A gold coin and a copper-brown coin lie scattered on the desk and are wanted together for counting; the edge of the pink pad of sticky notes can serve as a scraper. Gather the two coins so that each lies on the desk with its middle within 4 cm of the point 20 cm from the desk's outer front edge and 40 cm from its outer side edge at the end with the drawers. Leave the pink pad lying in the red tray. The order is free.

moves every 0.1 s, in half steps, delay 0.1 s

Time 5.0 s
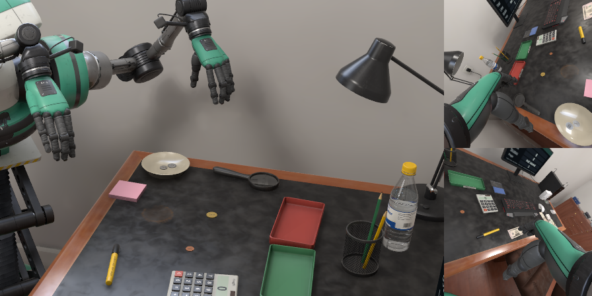C527 R422679595501600500555500416096t515488623i521606624m504606625r487607622l472604602e337652573 L497686684500600500446500584096t515512623i521394624m504394625r487393622l472396602e451695755

hold
Lm500502500
Li498500500m500519499r500511501l500502501
Li496500500m500544485r500542494l502524507
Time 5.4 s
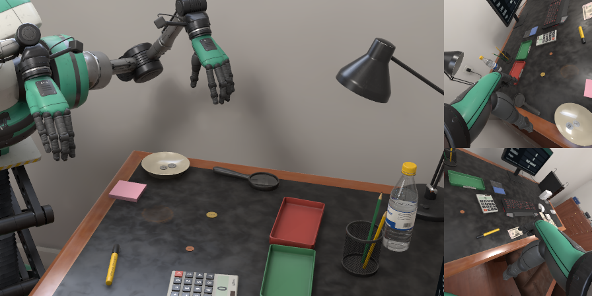C527 R422679595501600500555500416096t515488623i521606624m504606625r487607622l472604602e337652573 L497686684500600500446500584096t515512623i521394624m504395625r487393622l472396602e451695755

Li495500500m502555462r502563467l506554496
Lm502541456r503551448l507561468
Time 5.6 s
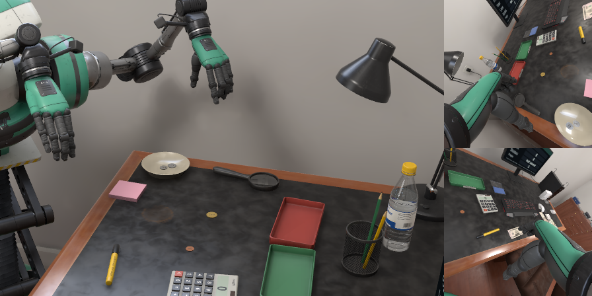C527 R422679595501600501555500416096t515488623i521606624m504606625r487607622l472604602e336652573 L497686684500600500446500584085t515512623i518395624m504428617r487423620l473411608e451695755

Li498500500m502517469r502523457l505538455
Ll501510466
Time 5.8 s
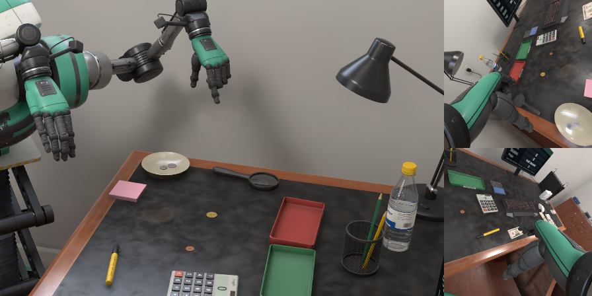C527 R422679595501600501555500416096t515488623i521606624m504606625r487607622l472604602e336652573 L497686684500600500446500584071t515512623i516396624m506455585r490460580l478459586e451695755

Lm500501494l500499484
Li500501500m500500496r500499495
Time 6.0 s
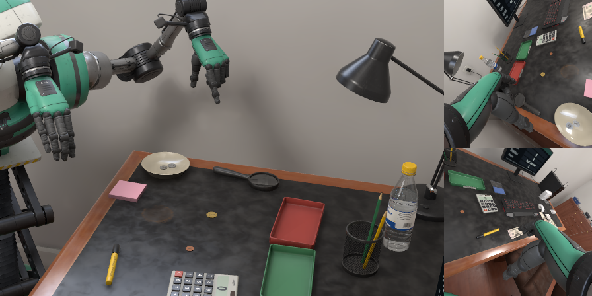C527 R422679595501600501555500416096t515488623i521606624m504606625r487607622l472604602e337652573 L497686684500600500446500584071t515512623i515395624m506456578r490461571l478461564e451695755

L493506496498510498500t500495501i500504501l501500496
L479514492497524495500i500504501
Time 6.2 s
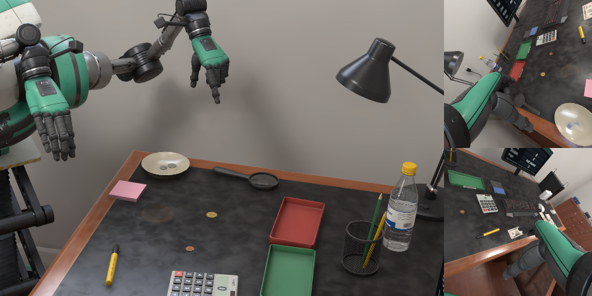C527 R422679595501600501555500416096t515488623i521606624m504606625r487607622l472604602e337652573 L497686684500600500446500584071t515512623i515396624m506456575r490460568l478461561e451695755

L466524485495538495500t500495501i500504501
L457532481495550493500
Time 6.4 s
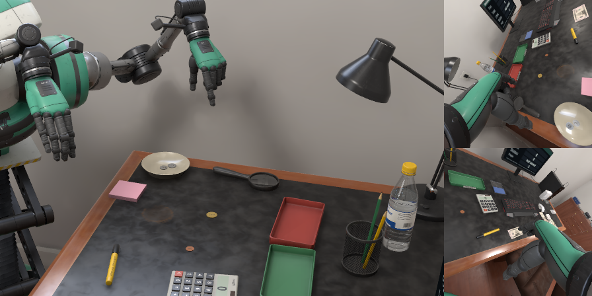C527 R422679595501600501555500416096t515488623i521606624m504606625r487607622l472604602e337652573 L495688683502600498455502589065t515508624i516398625m506456575r490460566l479461559e450696755

L453536478494556491500t500498500
L451536478494556491500
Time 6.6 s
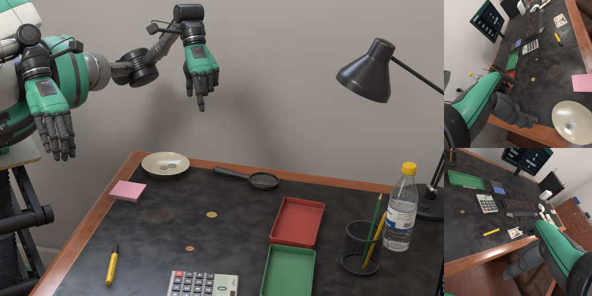C527 R422679595501600501555500416096t515488623i521606624m504606625r487607622l472604602e337652573 L490691680504600496473505596063t515506624i516400625m506456575r490460566l479461559e448699756

L451536478493556493500e483522503
L453536480493558493500e485520501
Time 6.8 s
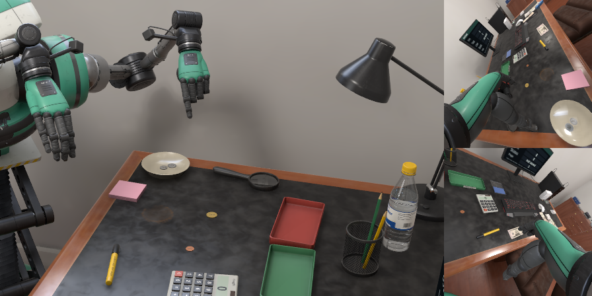C527 R422679595501600501555500416096t515488623i521606624m504606625r487607622l472604602e337652573 L485695678507600493493508599061t515505624i516400625m506456575r490460566l479461559e446702756

L453536480493558493500e487518502
L453534478491556492500e493518496
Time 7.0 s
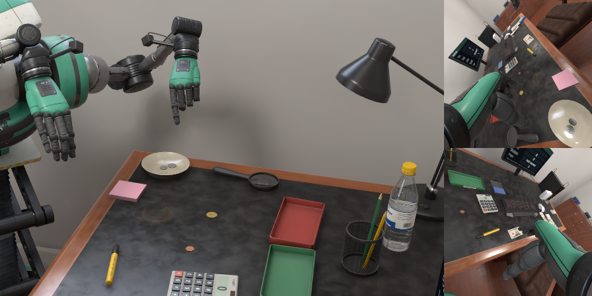C527 R422679595501600501555500416096t515488623i521606624m504606625r487607622l472604602e337652573 L480699676508599489514510599061t515505624i516400625m506456575r490460566l479461559e444704756

L453536478493556493500e496514497
L455536479493556493500e501510494
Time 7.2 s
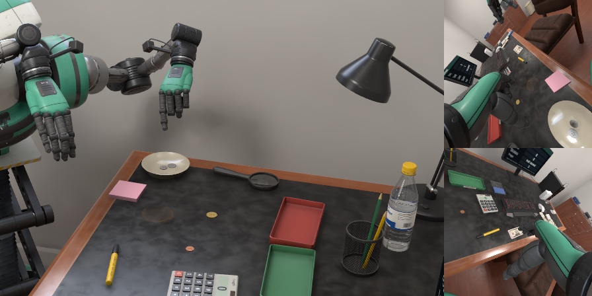C527 R422679595501600500555500416096t515488623i521606624m504606625r487607622l472604602e337652573 L475702673508598484533512593061t515505624i516400625m506456575r490460566l479461559e443706756

L455536479494558491500e503508496
L453534478494558491500
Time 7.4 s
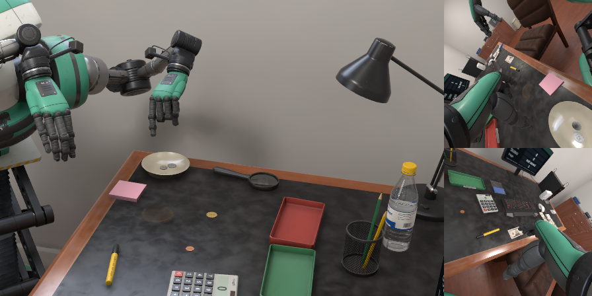C527 R422679595501600501555500416096t515488623i521606624m504606625r487607622l472604602e337652573 L471706671508598481552513585061t515505624i516400625m506456575r490460566l479461559e443707756

L453536480493556493500
L455536479493556493500
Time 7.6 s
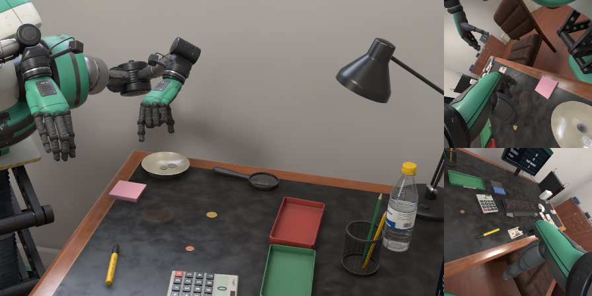C527 R422679595501600500555500416096t515488623i521606624m504606625r487607622l472604602e337652573 L466710669507597477569512572061t515505624i516400625m506456575r490460566l479461559e444708755

L455536479494556491500
L457536479494556491500e522488490
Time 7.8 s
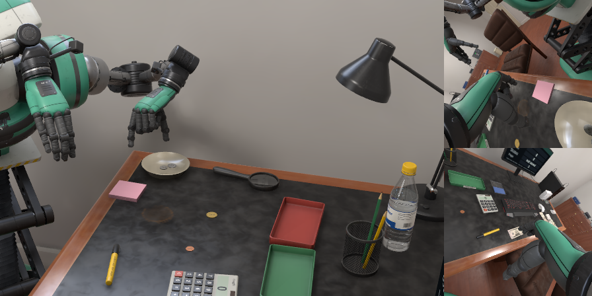C527 R422679595501600500555500416096t515488623i521606624m504606625r487607622l472604602e337652573 L461714666505596473582511556061t515505624i516400625m506456575r490460566l479461559e445708754

L459540482493556493500e522484492
L463546482493558493500e527482489
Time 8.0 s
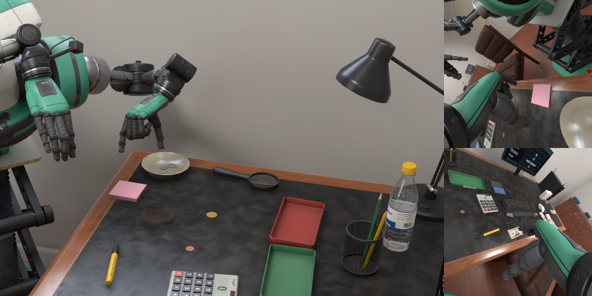C527 R422679595501600500555500416096t515488623i521606624m504606625r487607622l472604602e337652573 L457717664503596471592509538061t515505624i516400625m506456575r490460566l479461559e447707753

L468550485494558491500e529482486
L476554487494556491500e532478484
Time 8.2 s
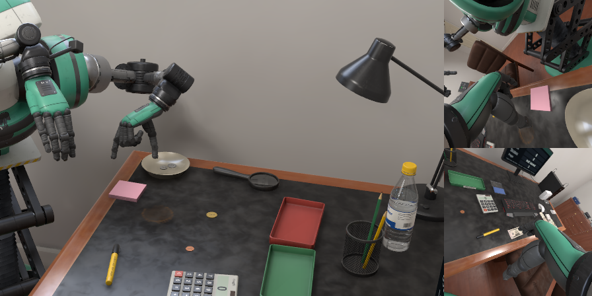C527 R422679595501600500555500416096t515488623i521606624m504606625r487607622l472604602e337652573 L453723662499595468598507518061t515505624i516400625m506456575r490460566l479461559e450705752

L484556491494554491500
L489560494493554493500
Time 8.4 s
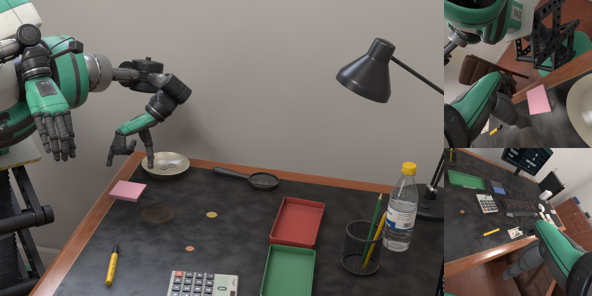C527 R422679595501600500555500416096t515488623i521606624m504606625r487607622l472604602e337652573 L450728661496594467600504498061t515505624i516400625m506456575r490460566l479461559e453703750

L494556499495540495500
L498548500496520497500
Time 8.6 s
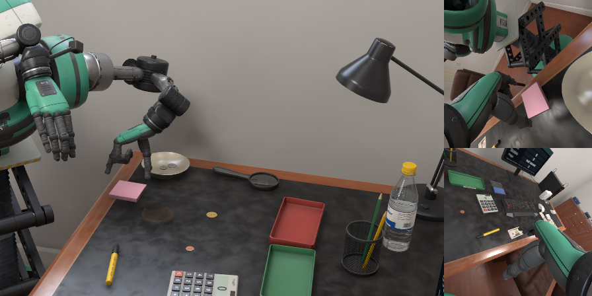C527 R422679595501600500555500416096t515488623i521606624m504606625r487607622l472604602e337652573 L449735660491594466598501480061t515505624i516400625m506456575r490460566l479461559e457701748

L500532500
L500514500
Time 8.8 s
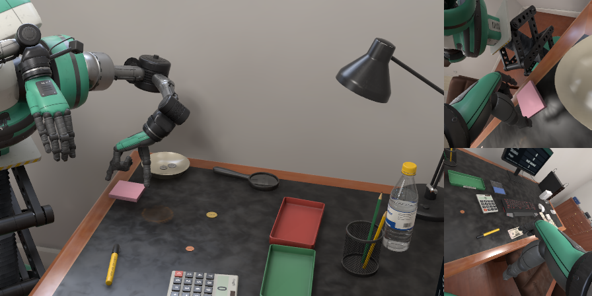C527 R422679595501600501555500416096t515488623i521606624m504606625r487607622l472604602e337652573 L449739660490593465597501475061t515505624i516400625m506456575r490460566l479461559e458700747

hold
hold
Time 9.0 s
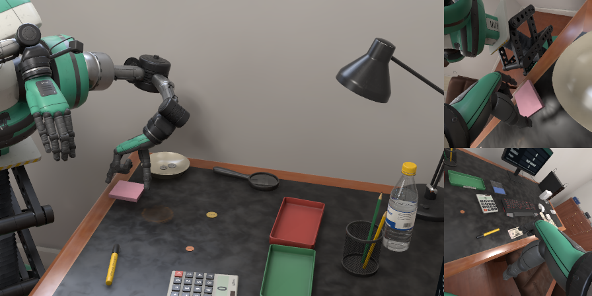C527 R422679595501600501555500416096t515488623i521606624m504606625r487607622l472604602e337652573 L449740660491593465597500475061t515505624i516400625m506456575r490460566l479461559e458700747

L500500502
L496504501500498500500
L494508501500496500500
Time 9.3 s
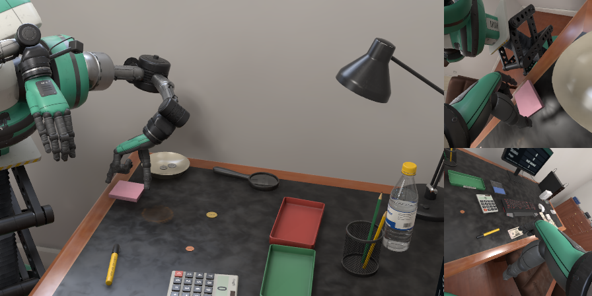C527 R422679595501600501555500416096t515488623i521606624m504606625r487607622l472604602e337652573 L449741661491593465597500475061t515505624i516400625m506456575r490460566l479461559e458700747

L492508500500496500500
L494508501500496500500
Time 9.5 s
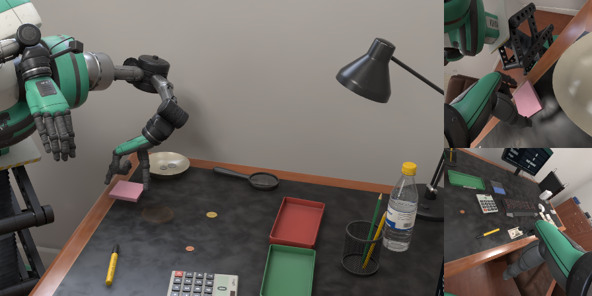C527 R422679595501600501555500416096t515488623i521606624m504606625r487607622l472604602e337652573 L448742661491593465597501477061t515505624i516400625m506456575r490460566l479461559e457700748

L496510501
L498510500
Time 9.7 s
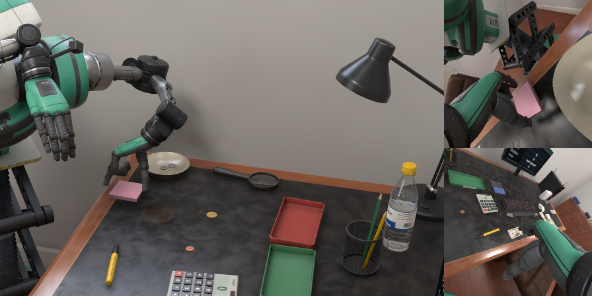C527 R422679595501600501555500416096t515488623i521606624m504606625r487607622l472604602e337652573 L448743661492593465598501478061t515505624i516400625m506456575r490460566l479461559e456701748

L500510500
L500510500
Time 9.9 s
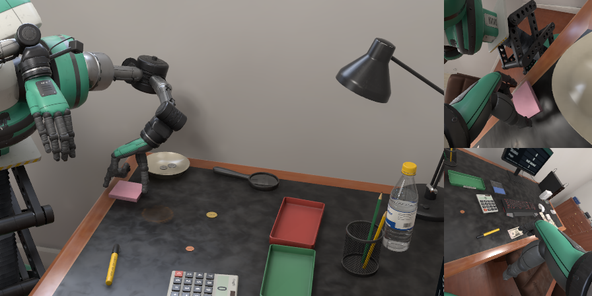C527 R422679595501600501555500416096t515488623i521606624m504606625r487607622l472604602e337652573 L448744660492593465598500478061t515505624i516400625m506456575r490460566l479461559e456701748

L500508500
L500506500
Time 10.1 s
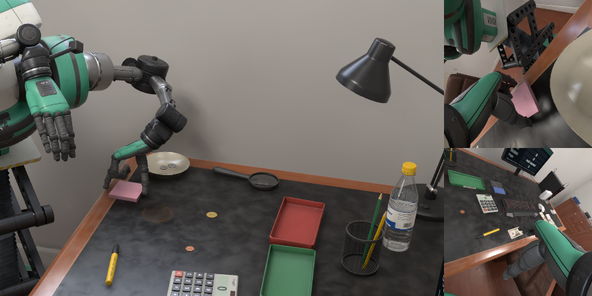C527 R422679595501600501555500416096t515488623i521606624m504606625r487607622l472604602e337652573 L448745661492593465598501478061t515505624i516400625m506456575r490460566l479461559e456701748

L500504500
L500498500
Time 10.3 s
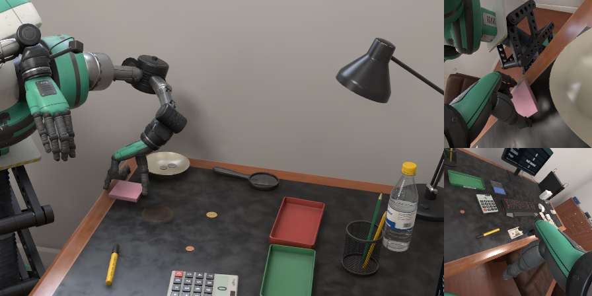C527 R422679595501600500555500416096t515488623i521606624m504606625r487607622l472604602e337652573 L448745661492593465598500478062t515505624i516400625m506456575r490460566l479461559e456701748

L500498500
hold
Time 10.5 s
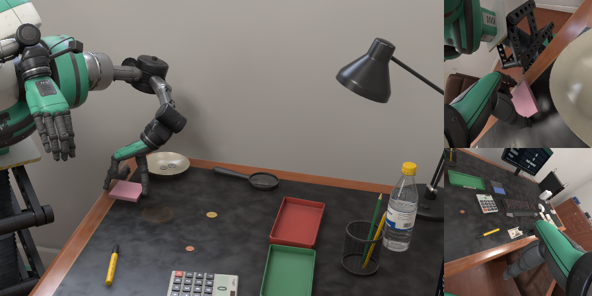C527 R422679595501600501555500416096t515488623i521606624m504606625r487607622l472604602e337652573 L448745661492593465598500478062t515505624i515400625m506456575r490460566l479461559e456701748

hold
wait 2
Lt500495500i500505500
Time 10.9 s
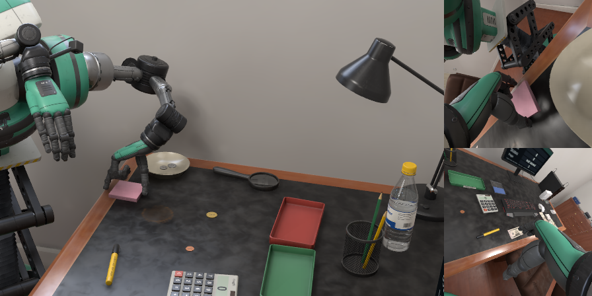C527 R422679595501600501555500416096t515488623i521606624m504606625r487607622l472604602e337652573 L448745661492593465598500478062t515505624i515400625m506456575r490460566l479461559e456701748

Lt500493500i500506500
hold
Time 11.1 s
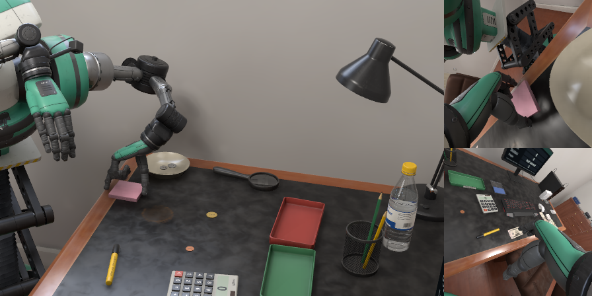C527 R422679595501600501555500416096t515488623i521606624m504606625r487607622l472604602e337652573 L448745661492593465598500478058t515504624i515404625m506456575r490460566l479461559e456701748

Lt500493500i499505500
Lt500493500i499506500
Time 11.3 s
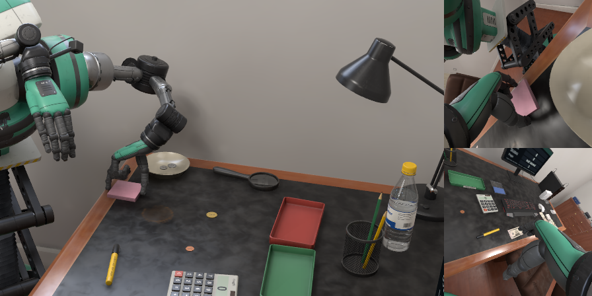C527 R422679595501600501555500416096t515488623i521606624m504606625r487607622l472604602e337652573 L448745661492593465598500478053t515500624i515406625m506456575r490460566l479461559e456701748

Lt501493500
Lt501493500i500501500
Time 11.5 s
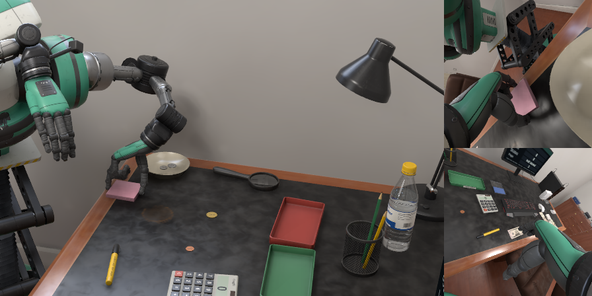C527 R422679595501600501555500416096t515488623i521606624m504606625r487607622l472604602e337652573 L448745661492593465598500478050t514497624i515407625m506456575r490460566l479461559e456701748

Lt501492501i500507501m500500499
Lt501485501i501516501m500500497r500500497l500500498
Lt502477499i502525500
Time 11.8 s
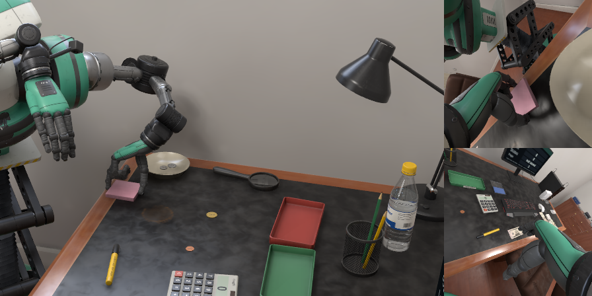C527 R422679595501600501555500416096t515488623i521606624m504606625r487607622l472604602e337652573 L448745661492593465598500478048t514495624i515407625m506456574r490460566l479461559e456701748

Lt502477498i502526499m500500497r500500497l501500497
Lm500500497r500500497
